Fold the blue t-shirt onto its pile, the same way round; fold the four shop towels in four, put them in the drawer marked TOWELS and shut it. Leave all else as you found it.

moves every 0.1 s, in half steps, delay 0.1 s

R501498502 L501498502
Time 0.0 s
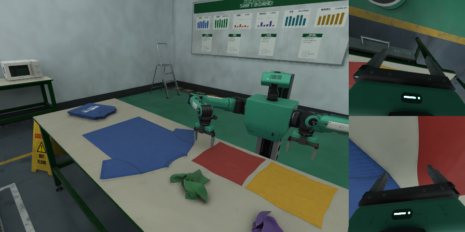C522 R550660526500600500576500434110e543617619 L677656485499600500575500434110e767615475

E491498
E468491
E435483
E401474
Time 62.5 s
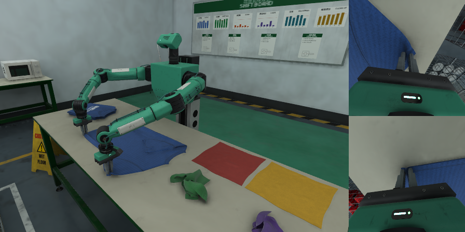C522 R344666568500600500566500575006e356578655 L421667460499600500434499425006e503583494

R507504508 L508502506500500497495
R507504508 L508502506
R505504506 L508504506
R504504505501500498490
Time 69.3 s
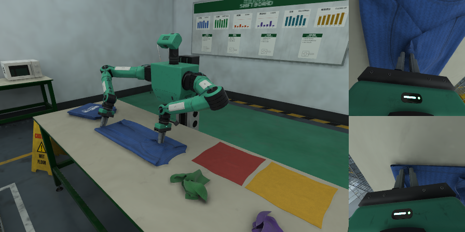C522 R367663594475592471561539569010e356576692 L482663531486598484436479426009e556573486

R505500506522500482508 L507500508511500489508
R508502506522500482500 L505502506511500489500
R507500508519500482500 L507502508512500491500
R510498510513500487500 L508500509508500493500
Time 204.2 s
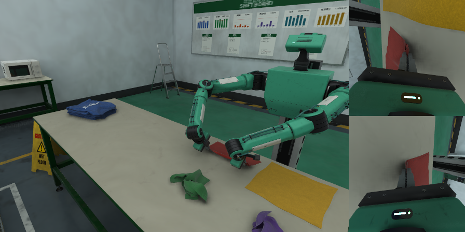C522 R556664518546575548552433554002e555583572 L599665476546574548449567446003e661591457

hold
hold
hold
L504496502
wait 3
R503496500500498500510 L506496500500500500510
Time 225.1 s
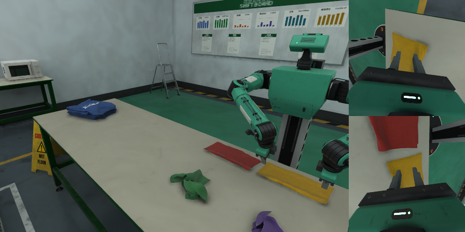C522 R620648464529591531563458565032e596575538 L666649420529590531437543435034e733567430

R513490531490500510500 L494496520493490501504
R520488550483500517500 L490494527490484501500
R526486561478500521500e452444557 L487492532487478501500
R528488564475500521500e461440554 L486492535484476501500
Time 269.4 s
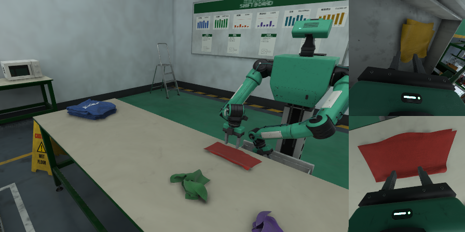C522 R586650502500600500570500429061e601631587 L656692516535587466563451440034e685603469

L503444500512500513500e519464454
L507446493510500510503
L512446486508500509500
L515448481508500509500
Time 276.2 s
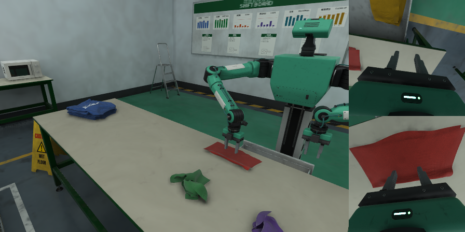C522 R587660502500600500568500427058e567564582 L677643464498600493572497431044e757563428

R501522501
R501510501
hold
hold
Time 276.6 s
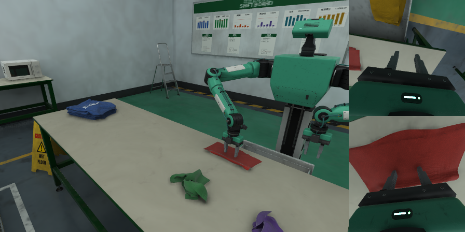C522 R587665502500600500568500427058e567565582 L677643464498600493572497431044e757563428

R501500501
R501504501
R501508501
R499508501
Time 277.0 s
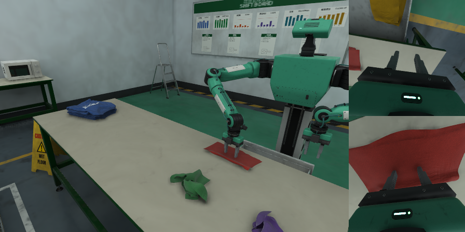C522 R587666502500600500568500427058e567566582 L677643464498600493572497431044e757563428

R500506503
R501506501
hold
R503504503500502500500
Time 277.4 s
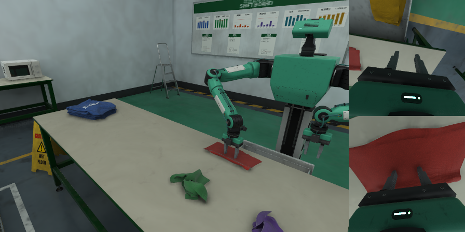C522 R587666502500600500568500427058e567567581 L677643464498600493572497431044e757563428

hold
R501504501500500500500
hold
R501504504500500500492
hold
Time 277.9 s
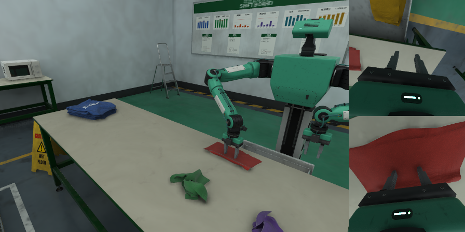C522 R587666502500600499568500426050e567567582 L677643464498600493572497431044e757563428

hold
hold
R501504501500500500494
hold
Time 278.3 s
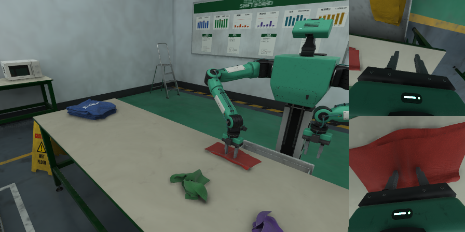C522 R587666501500600499568500426044e567567582 L677643464498600493572497431044e757563428

R501504504500500500493
hold
hold
R501504504500500500494
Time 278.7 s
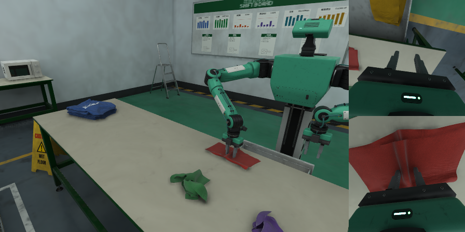C522 R587666502500600499568500426031e567567582 L677643464498600493572497431044e757563428

hold
hold
R500504503501500499493
hold
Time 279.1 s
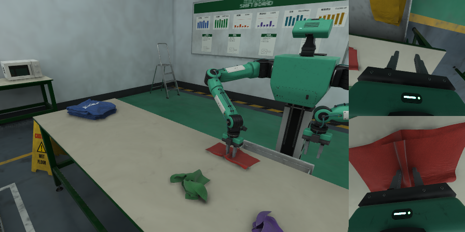C522 R587666502500600499568499426025e567567582 L677643464498600493572497431044e757563428

hold
hold
R501504504500500500493
hold
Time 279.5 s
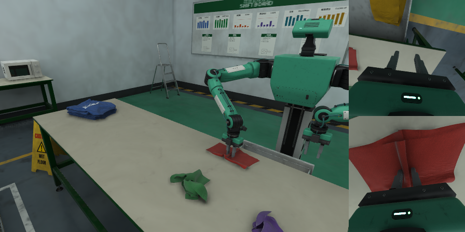C522 R587666502500600500568499426018e567567582 L677643464498600493572497431044e757563428

hold
hold
R503504503500500500493
hold
hold
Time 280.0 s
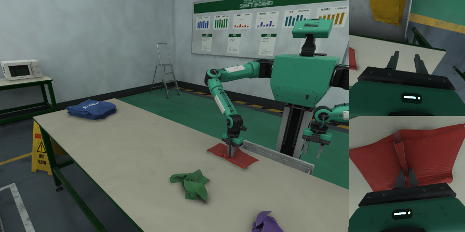C522 R587666502500600499568499426013e567567582 L677643464498600493572497431044e757563428

hold
R501504501500500500495
hold
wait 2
R501504504500500500495
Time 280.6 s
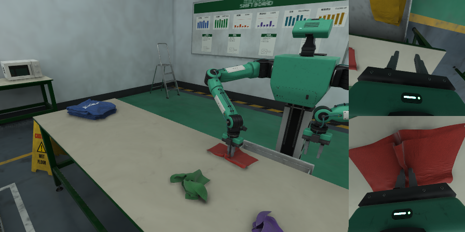C522 R587666502500600499568500426011e567567582 L677643464498600493572497431044e757563428

hold
R503504503500500500495
R503504503500500500495
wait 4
R503490503
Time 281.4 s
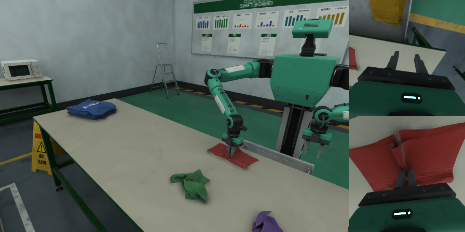C522 R587666502500600499568500426008e567567582 L677643464498600493572497431044e757563428

R503474503
R500454503e496472507
R501438504e496464504
R501428504e494462511
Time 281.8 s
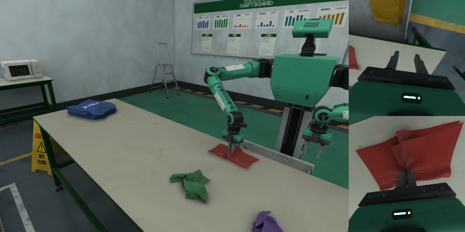C522 R587656502500600499568500426007e566561584 L677643464498600493572497431044e757563428

R503428506e494464514
R501424510e495460515
R503424514
R502428520
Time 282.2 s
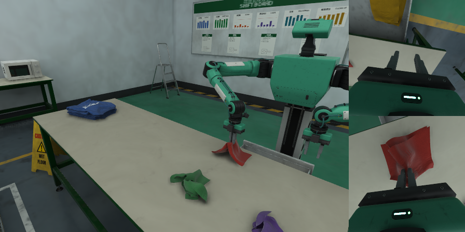C522 R587642504500600499568500426007e565553588 L677643464498600493572497431044e757563428

R504438524
R504452530
R505468537
R507478551501498499500
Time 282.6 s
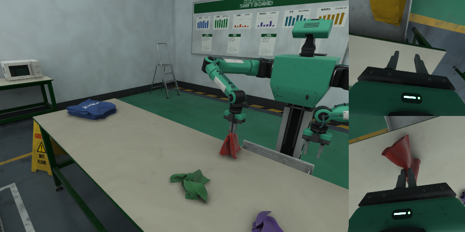C522 R588631511500600499568500426007e563548596 L677643464498600493572497431044e757563428

R510482565e493484554
R511484575500498500500
R512488577500498500500
R512494577501498501500
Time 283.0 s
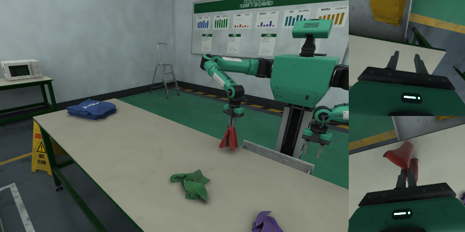C522 R590629525500600499569500427007e562545609 L677643464498600493572497431044e757563428

R514498572501498501500
R517504573503498500500
R518510574504498502500
R518514577503498503500e504504557
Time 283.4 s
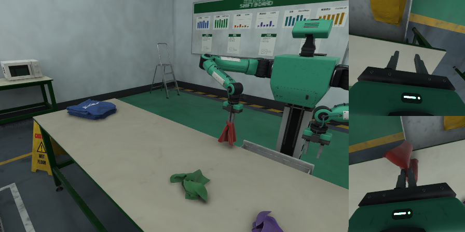C522 R593630540499600501570501428007e562547623 L677643464498600493572497431044e757563428

R519518578503498503500e507506551
R520522573504498502500
R518526565504498502500
R516528557504498504500
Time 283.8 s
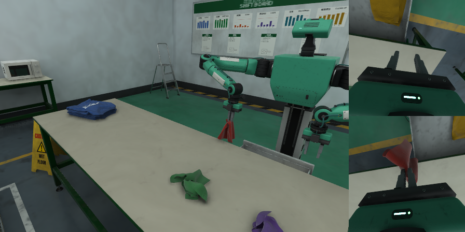C522 R596635555497600503571504430007e564549635 L677643464498600493572497431044e757563428

R513530546504498504500
R512534533504498504500
R508538523504500504500
R507546519506500503500
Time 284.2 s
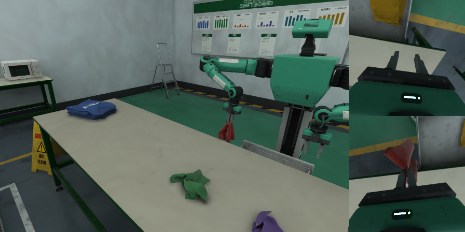C522 R598644563493600506571509430007e564553637 L677643464498600493572497431044e757563428

R505554517506500503500
R505562514506500506500e496542482
R504568513504500507500e496546476
R504568510504500504500e495536472
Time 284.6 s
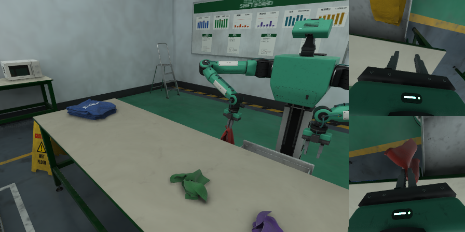C522 R599658566490599510571514431007e563561633 L677643464498600493572497431044e757563428

R501564507504500504500
R501550504
R503536503500500503500
R503518503
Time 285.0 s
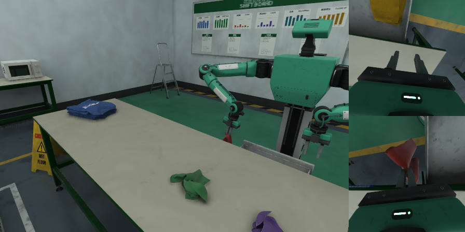C522 R599667567488599512570517431007e563566628 L677643464498600493572497431044e757563428

hold
hold
hold
hold
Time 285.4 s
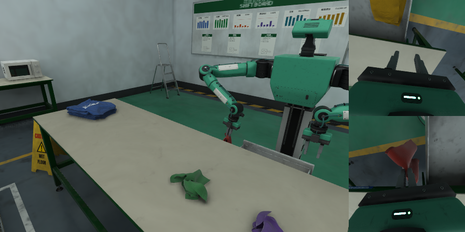C522 R599668567488599511570517431007e563567628 L677643464498600493572497431044e757563428

hold
hold
hold
hold
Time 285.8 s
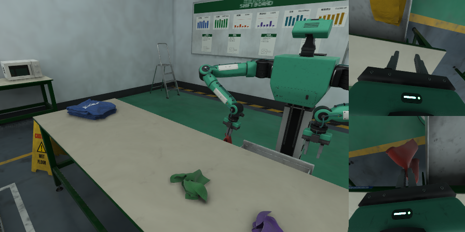C522 R599668567488599511570517431007e563567628 L677643464498600493572497431044e757563428

hold
hold
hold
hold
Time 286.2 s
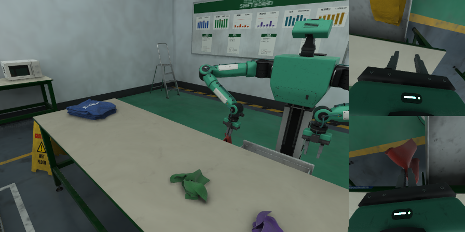C522 R599668567488599511570517431007e563567628 L677643464498600493572497431044e757563428

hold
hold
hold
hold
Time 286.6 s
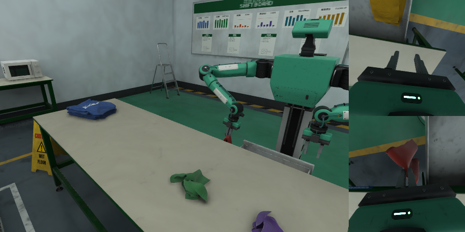C522 R599668567488599511570517431007e563567628 L677643464498600493572497431044e757563428

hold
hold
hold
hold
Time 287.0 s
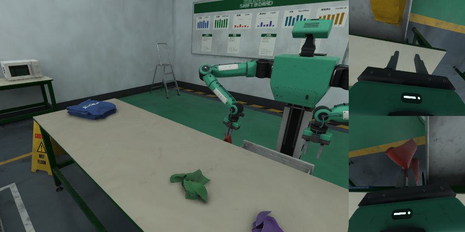C522 R599668567488599511570517431007e563567628 L677643464498600493572497431044e757563428

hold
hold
R506506497501500501500
R509514495504500504500
R514520492506498506500
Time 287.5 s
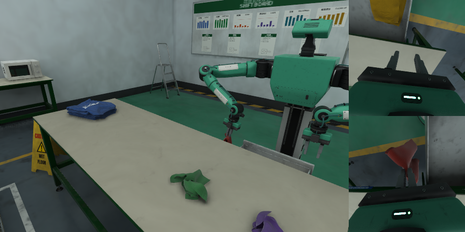C522 R600670566486598513570519431007e563568625 L677643464498600493572497431044e757563428

R519524488507498507500
R522528485507500507500
R522526485507500507500
R522524485507500507500e504522441
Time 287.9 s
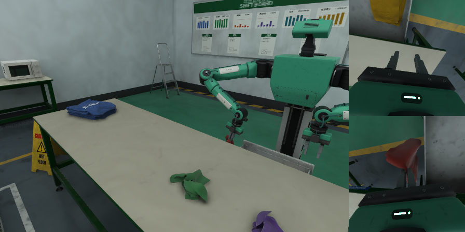C522 R604676563482597518569526433006e563574614 L677643464498600493572497431044e757563428

R522522482507500507500e507522438
R523520484507500507500e511524437
R524518482507500510500
R523516481508500511500
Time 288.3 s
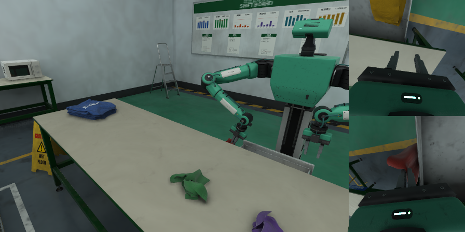C522 R608680559476594523568533434006e565579600 L677643464498600493572497431044e757563428

R523514478510500510500
R523514478511500512500
R525514479511500512500
R525516479508500509500
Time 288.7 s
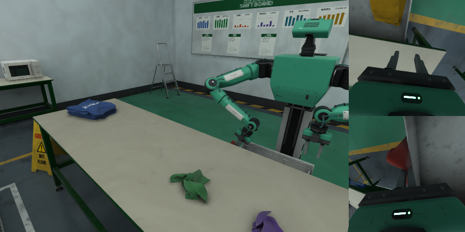C522 R613684554468590530564544437006e569585587 L677643464498600493572497431044e757563428

R523518481507500507500
R522522482507500507500
R520522481506500506500
R522522482506500506500e528522457
